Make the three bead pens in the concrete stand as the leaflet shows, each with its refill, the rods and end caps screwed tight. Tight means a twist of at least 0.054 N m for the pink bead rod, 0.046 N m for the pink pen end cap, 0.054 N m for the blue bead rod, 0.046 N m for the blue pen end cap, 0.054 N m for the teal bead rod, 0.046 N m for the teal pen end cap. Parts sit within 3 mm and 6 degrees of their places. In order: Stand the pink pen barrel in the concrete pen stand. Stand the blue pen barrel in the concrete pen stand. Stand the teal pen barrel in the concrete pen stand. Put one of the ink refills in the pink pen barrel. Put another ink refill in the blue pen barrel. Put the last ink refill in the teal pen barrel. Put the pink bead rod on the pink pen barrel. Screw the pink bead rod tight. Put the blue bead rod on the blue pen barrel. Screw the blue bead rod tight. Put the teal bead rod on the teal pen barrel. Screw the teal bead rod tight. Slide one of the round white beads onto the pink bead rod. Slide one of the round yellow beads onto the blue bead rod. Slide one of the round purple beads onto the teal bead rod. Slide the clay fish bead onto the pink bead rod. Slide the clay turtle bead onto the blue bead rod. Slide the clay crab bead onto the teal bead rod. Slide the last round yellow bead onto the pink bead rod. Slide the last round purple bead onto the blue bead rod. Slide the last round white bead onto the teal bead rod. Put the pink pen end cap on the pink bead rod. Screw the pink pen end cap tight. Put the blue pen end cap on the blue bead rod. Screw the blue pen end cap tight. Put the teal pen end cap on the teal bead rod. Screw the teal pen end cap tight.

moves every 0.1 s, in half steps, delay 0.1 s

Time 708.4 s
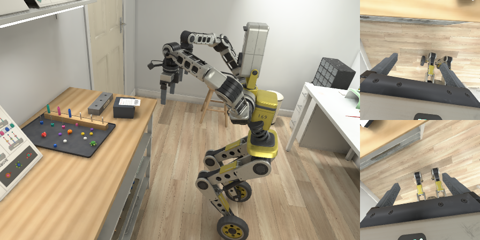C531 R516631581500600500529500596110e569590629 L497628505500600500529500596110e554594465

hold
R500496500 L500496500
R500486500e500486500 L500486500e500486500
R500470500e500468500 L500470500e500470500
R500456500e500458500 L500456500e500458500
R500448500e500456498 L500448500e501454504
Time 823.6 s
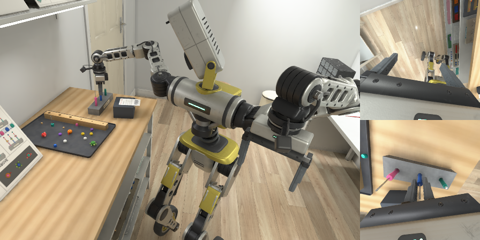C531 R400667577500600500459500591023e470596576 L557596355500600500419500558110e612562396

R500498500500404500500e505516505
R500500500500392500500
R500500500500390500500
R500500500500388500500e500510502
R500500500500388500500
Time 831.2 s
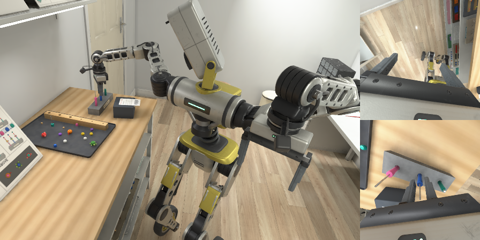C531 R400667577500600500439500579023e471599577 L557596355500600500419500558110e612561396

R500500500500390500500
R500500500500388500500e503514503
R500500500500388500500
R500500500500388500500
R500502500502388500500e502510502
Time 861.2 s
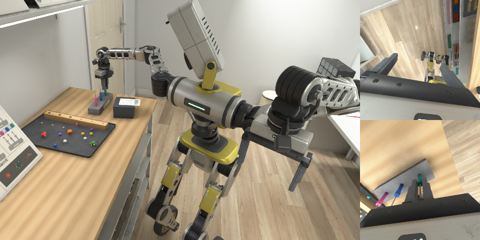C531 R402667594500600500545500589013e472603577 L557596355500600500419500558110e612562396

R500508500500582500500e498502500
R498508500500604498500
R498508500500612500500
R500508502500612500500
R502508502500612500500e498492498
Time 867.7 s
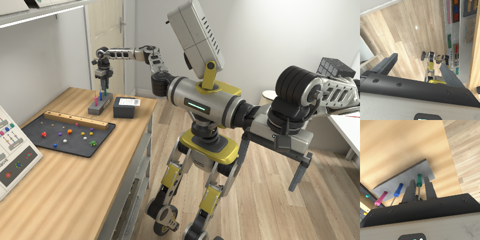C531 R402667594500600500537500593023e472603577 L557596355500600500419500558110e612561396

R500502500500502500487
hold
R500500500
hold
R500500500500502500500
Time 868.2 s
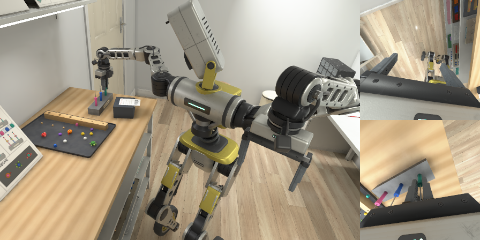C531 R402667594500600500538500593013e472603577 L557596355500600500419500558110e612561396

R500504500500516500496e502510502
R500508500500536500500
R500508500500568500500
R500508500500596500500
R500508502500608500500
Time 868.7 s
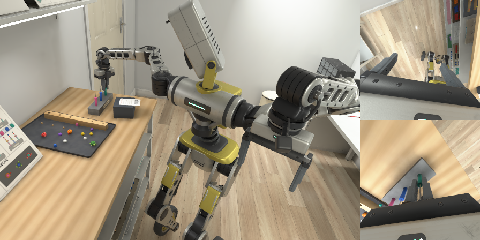C531 R402667594499600500575500566013e472603577 L557596355500600500419500558110e613561396

R500508502500612500500e496494499
R500508502500612498500e500498498
R500508500500612498500
R500508500500612500500
R500508500500612500500
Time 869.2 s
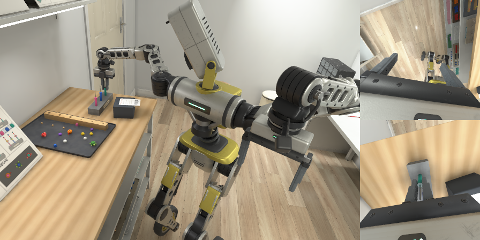C531 R402667594500600500596500471013e471600577 L557596355500600500419500558110e613561396

R500508500500612500500e496494499
R498508500500614500500
R498508500500614500500
R500508500500612500500
R498508500500612500500e495492497
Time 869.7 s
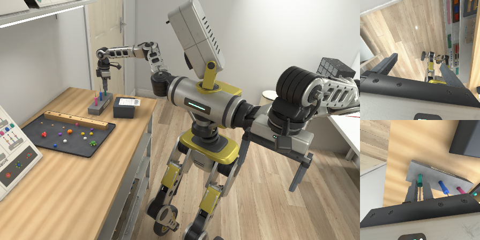C531 R402668594500600500525500403013e470597576 L557596355500600500419500558110e613561396

R498508502500612500500
R498506502500612500500
R498506502502612500500
R498506502502612500500e492484494
R500506502500612500500
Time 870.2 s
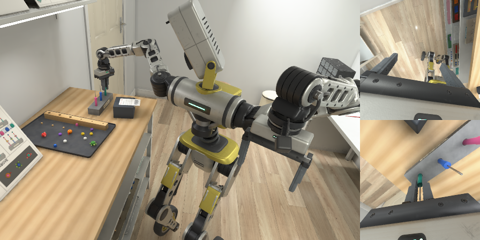C531 R402668594500600500424500435013e468593575 L557596355500600500419500558110e612561396

R500506502500612500500
R500506502502614500500e490484492
R498506502502614498500
R500506502500612498500
R500506502500612500500
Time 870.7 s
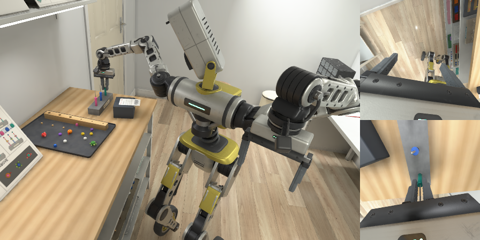C531 R402668594500600500402500522013e466588572 L557596355500600500419500558110e612562396

R500506502502612500500e488484491
R500506502502612500500
R500506502500612500500
R500506500500612500500
R498506500500606500500
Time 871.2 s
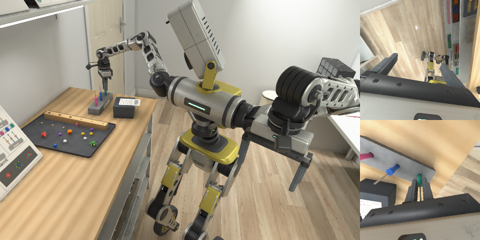C531 R402668594500600500467500594013e462583569 L557596355500600500419500558110e612561396

R498506500502568500500
R498506502502526500500
hold
hold
R500502500500484500510e508506506
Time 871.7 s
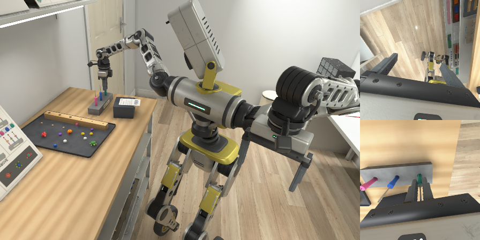C531 R402668594500600500497500600013e460581567 L557596355500600500419500558110e612561396

R500498500500462500500
R498498500500430502500
R500498500500404502500
R500500500500392500500e516522517
R500500500502390500500
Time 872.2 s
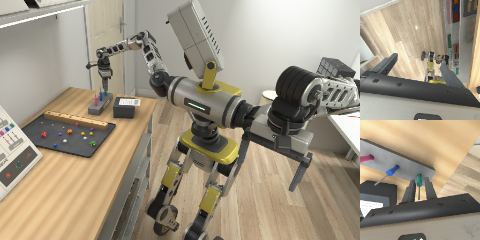C531 R402667594500600500435500576023e464584570 L557596355500600500419500558110e612561396

R500500500500388500500
R500500500500388500500
R500500502500388500500e513524513
R500500500500388500500
R500500500500388500500
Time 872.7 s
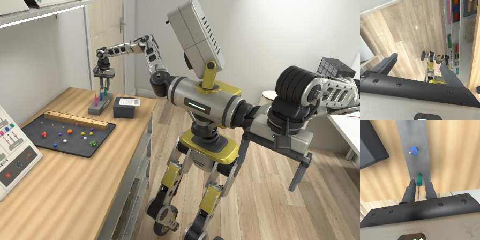C531 R402667594500600500401500484023e467590573 L557596355500600500419500558110e613561396

R500502500500388500500
R500502500500388500500e508522508
R500500500500388500500
R500500500500388500500
R500500500500388500500
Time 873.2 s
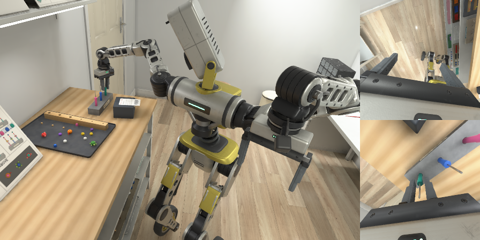C531 R402667594500600500463500407023e469594575 L557596355500600500419500558110e612562396

R500500500500388500500e508518506
R500500500500388500500
R500500500500388500500
R500500500500388500500
R500500500500388500500e505520505
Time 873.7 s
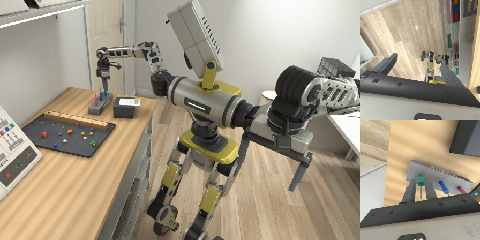C531 R402667594500600500561500420023e470598576 L557596355500600500419500558110e613561396

R500500500500388500500
R500500500500388500500
R500500500500396500500
R500500500500434500500
hold
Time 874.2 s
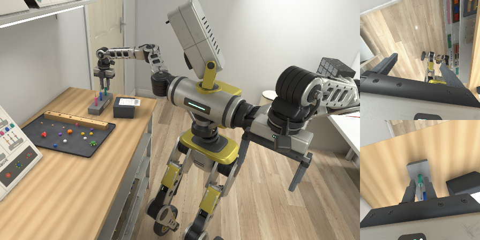C531 R402667594500600500600500497023e471601577 L557596355500600500419500558110e613561396

R500500500500496500500
hold
hold
R500500500500502500486
hold
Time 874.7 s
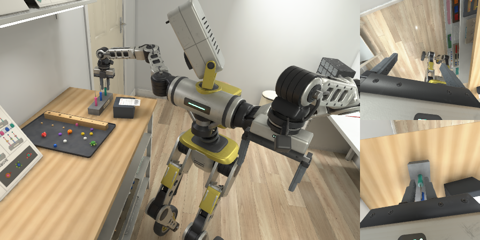C531 R402667594500600500600500499014e471601577 L557596355500600500419500558110e613561396

hold
hold
R500502500500502500500
R500506500500516500496
R500508500500536500504
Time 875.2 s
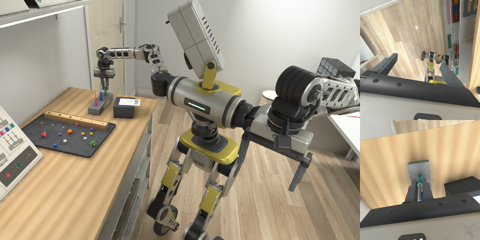C531 R402667594500600500600500494013e471601577 L557596355500600500419500558110e613561396

R498510500500566500500e496500499
R498510500500592500500e496498499
R500508500500604500500e496494499
R500508500500608500500e498494498
R500508500500608500500
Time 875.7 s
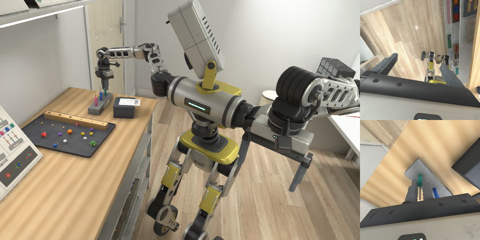C531 R402667594500600500566500425012e471599577 L557597355500600500419500558110e612562396

R498508500500608500500
R498508500500608500500
R498508500500608500500e495490497
R498508502500608500500e497490497
R498508502500608500500e495486495
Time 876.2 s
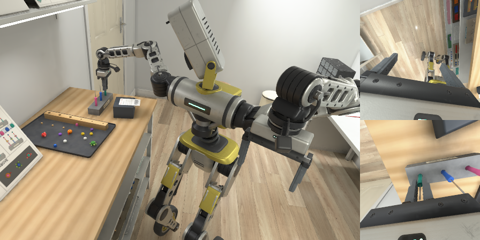C531 R402668594500600499474499403012e469596576 L557596355500600500419500558110e612561396

R498508502502608500500e495488495
R498508502502608500500
R498508502502608500500
R498508502502608500500
R500508502502608500500e492484494
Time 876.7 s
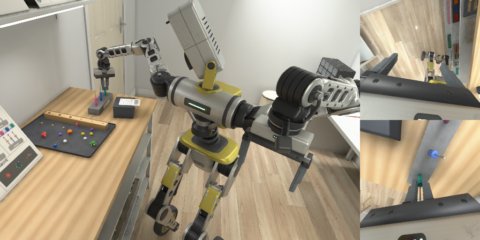C531 R402668594500600500403500477012e468591574 L557596355500600500419500558110e612561396

R500508500502604500500e492486494
R499508494508580500500
R498508490514556499500
R498508490513568501500
R499508494505596505500
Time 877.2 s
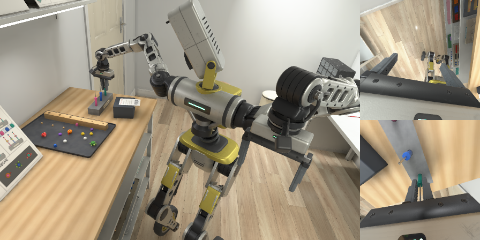C531 R402668593501600508408498540012e465584571 L557596355500600500419500558110e613561396

R499508496500612508500e487484487
R499508496500614508500e487488489
R499508496500614508500
R499506496498608509500
R498504502491570506500e485490487
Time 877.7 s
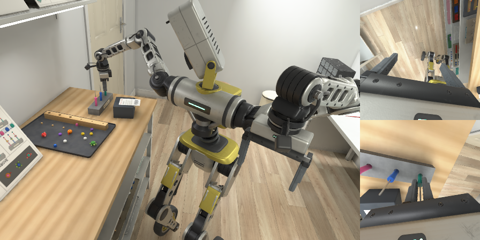C531 R402668593501600507485493599012e461579567 L557596355500600500419500558110e612561396

R500502508484526504500
R500502508
R499502504496500501500
hold
hold
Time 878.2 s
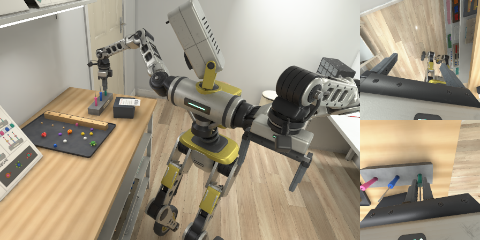C531 R402668594500600500496500600012e461581567 L557596355500600500419500558110e613561396

R500502500500500500515
hold
hold
hold
R500496502
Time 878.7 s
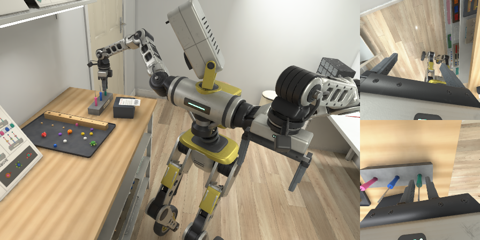C531 R402668594500600500496500600027e461581567 L557596355500600500419500558110e612561396

R500478502
R500454500
R500426500
R499408496
R498418482500492500500
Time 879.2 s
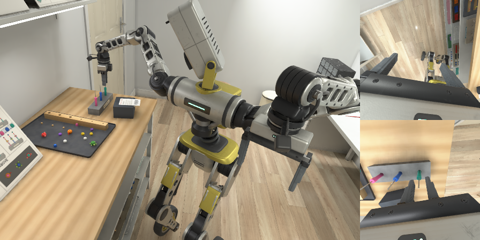C531 R402653594500600500496500600027e463574565 L557596355500600500419500558110e612561396

R493442463500482500500
R491474441500472500500
R489498425500466500500e508484492
R487510415500462500500
R485510415500460500500
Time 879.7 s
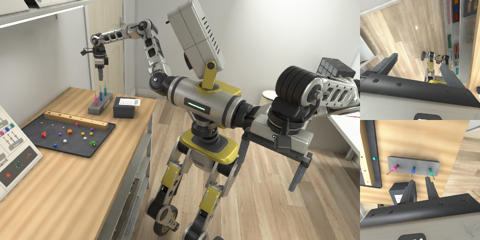C531 R399647578500600501471499596027e466568561 L557596355500600500419500558110e612561396

R487510415500460500500
R487510415498460500500
R487512417498460498500e487502495
R485514417500460500500e483506496
R487516417500462500500
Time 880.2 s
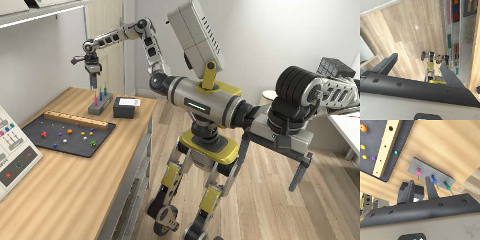C531 R396650556500600501438499579027e462567559 L557596355500600500419500558110e612561396

R487516417498462500500
R488518419498460500500
R488522419500460500500
R488524419500462500500
R488524419500462500500
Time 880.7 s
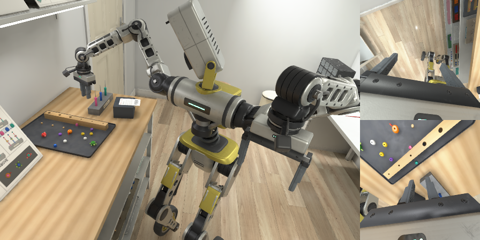C531 R392655531500600500413500549027e454569555 L557596355500600500419500558110e612561396

R488526419500460500500e457528491
R486528421498460500500
R486532421498462500500
R488532421500462500500
R488534421500460500500
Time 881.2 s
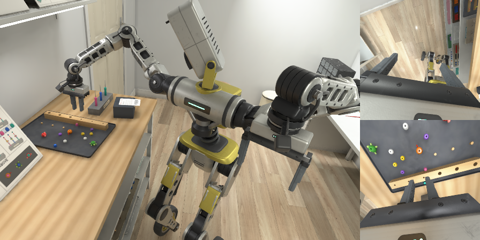C531 R389662512500600500402500518027e442577551 L557596355500600500419500558110e613561396

R488534423500460500500
R488534423500460500500
R487532423500462500500
R488528431498466500500
R491526441498472500500e469598489
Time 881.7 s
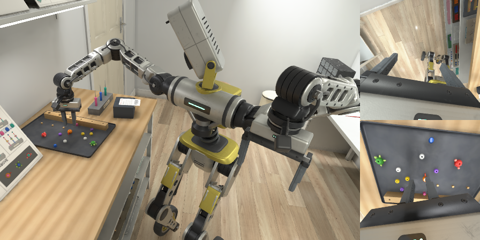C531 R386671492500600500402500482027e429595546 L557596355500600500419500558110e613561396

R491522453500476500500
R493518463500480500500e489652488
R494512473498488500500e495600479
R495502479498492502500
hold
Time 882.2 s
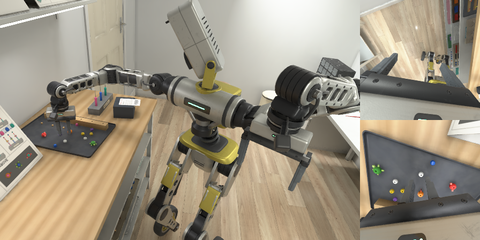C531 R384675483500600500406500467027e426624542 L557596355500600500419500558110e613561396

hold
hold
hold
R498514498
R498528498
R498536498
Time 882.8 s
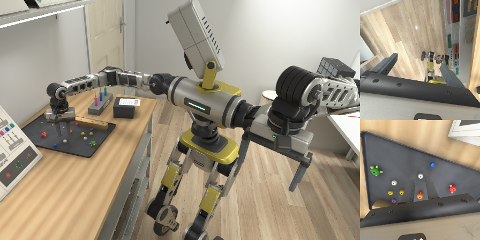C531 R384678483500600500406500467027e426625542 L557596355500600500419500558110e613561396

R498536498
R500532500
R500526500
R500514500
hold
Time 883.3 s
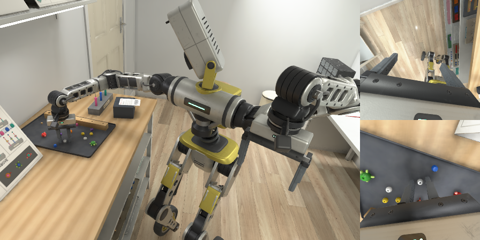C531 R384685483500600500406500467027e426628541 L557596355500600500419500558110e613561396

hold
hold
hold
R500500500500500500483
hold
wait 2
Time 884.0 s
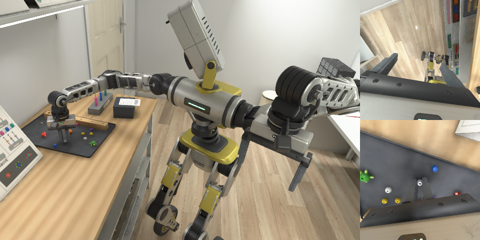C531 R384685483500600500406500467013e426628541 L557596355500600500419500558110e613561396

R500490500
R500472500500500500496
R502454508
R503444522
R507444529
R508460533
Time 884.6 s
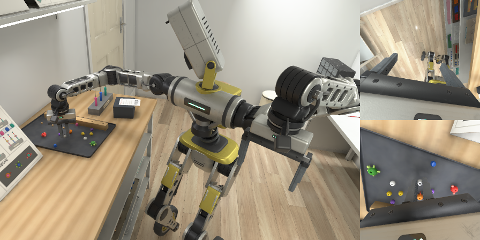C531 R384674487500600500406500467013e426612545 L557596355500600500419500558110e612561396

R508474535e516368498
R505482540500502500500
R507484541500502500500
R511478555
R514470577500502500500
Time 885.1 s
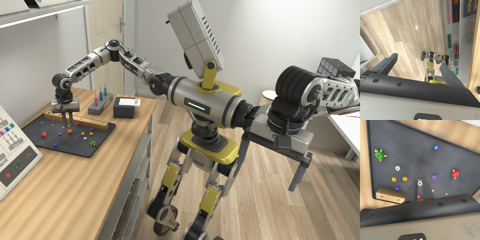C531 R386669496500600500405500468013e433587547 L557596355500600500419500558110e613561396

R518464594
R519464600502502498500
R518464598502504498500
R518464598e561472533
R518462598e562484537
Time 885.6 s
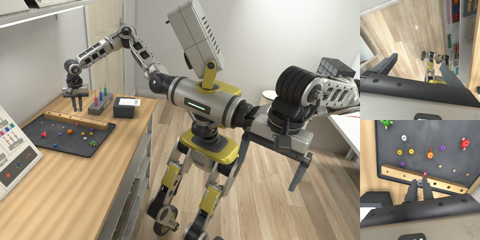C531 R391660521500600500405500470013e449574555 L557596355500600500419500558110e613561396

R516462599500502500500e559488534
R516464599e555488526
R518464598502502500500e550490521
R518466594502502500500
R516468589502504500500
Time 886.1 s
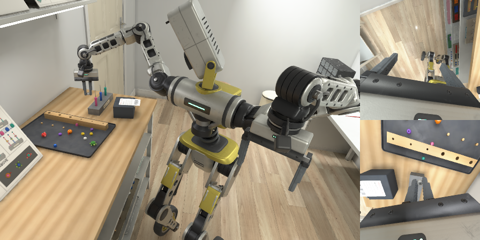C531 R395650547500600500404500472013e463571563 L557596355500600500419500558110e612561396

R512482569
R507502539
R502512516
hold
R500502500
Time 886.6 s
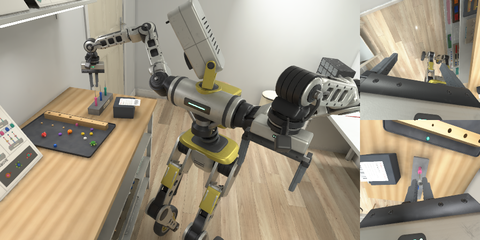C531 R398648559500600500404500473013e466572564 L557596355500600500419500558110e612561396

hold
hold
hold
R500508498
R502518498
R502520498
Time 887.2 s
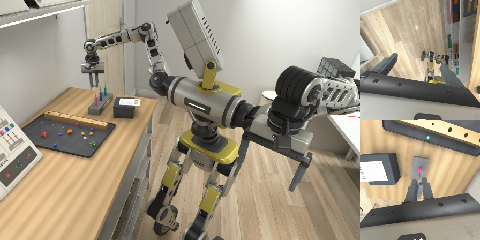C531 R398649559500600500404500473013e466572564 L557596355500600500419500558110e613561396

R500514500
R500512500
R500510500
R500506500
hold
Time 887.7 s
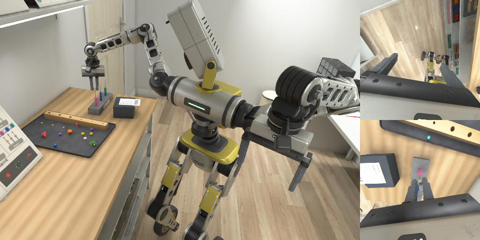C531 R398653559500600500404500473013e465573565 L557596355500600500419500558110e613561396

hold
hold
R500516500
R500532500
R500542500
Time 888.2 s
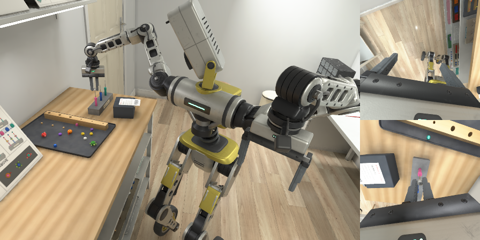C531 R398655559500600500404500473013e464574565 L557596355500600500419500558110e613561396

R500540500
R500532500e493516506
R500524500
R500512500
R500504500
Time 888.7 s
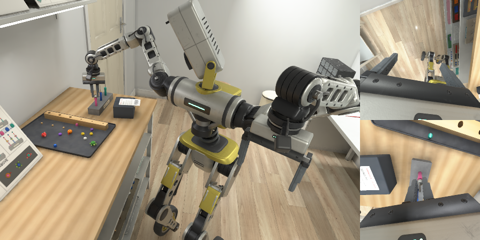C531 R398664559500600500404500473013e462577566 L557596355500600500419500558110e612562396

hold
hold
R500500500500500500514
hold
hold
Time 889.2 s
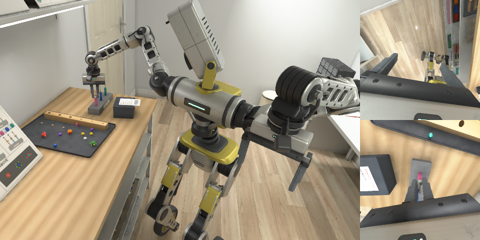C531 R398664559500600500404500473027e462577566 L557596355500600500419500558110e612562396

hold
R500490500
R500472500
R500448500
R500424500
